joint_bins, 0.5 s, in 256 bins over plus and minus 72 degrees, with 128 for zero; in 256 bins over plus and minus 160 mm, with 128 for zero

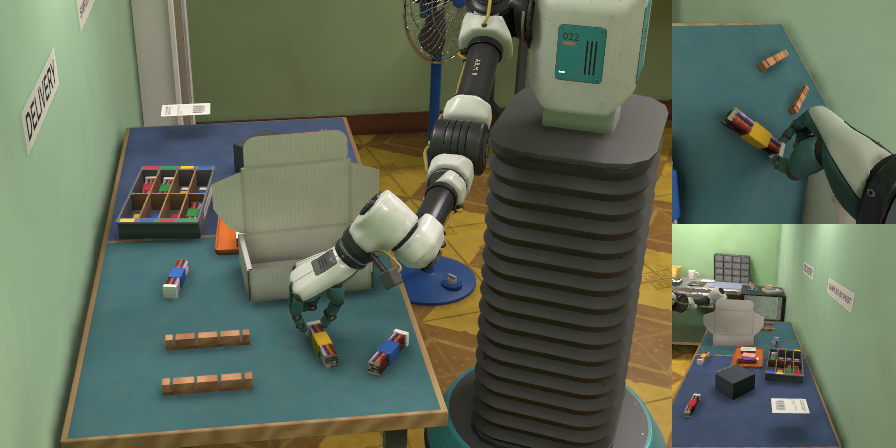R joints 58 -4 33 -43 -77 57, 662 -299 24, -18 -18 -97, 61 -79 3, 9, tips 15 28 124, 17 60 125, 6 44 69, -10 40 61, -21 39 55. Torso joints 299. Base. Camera 1870 244 881, -82 -34 -46, -38 93 -1

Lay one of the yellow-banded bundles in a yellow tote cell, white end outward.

127 129 137 129 121 122 0 129 128 129 128 128 128 128 128 125 128 128 126 128 129 126 128 128 128 128
